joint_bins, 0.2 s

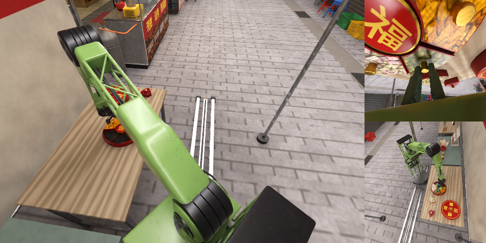R joints 3 65 100 102 -30 -31, 893 -155 852, 10 -49 -86, 98 21 0, 17. Torso joints 863. Base. Camera -3 140 1782, 48 -46 -75, -69 -72 0

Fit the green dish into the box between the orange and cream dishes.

128 129 128 127 128 129 0 128 128 128 128
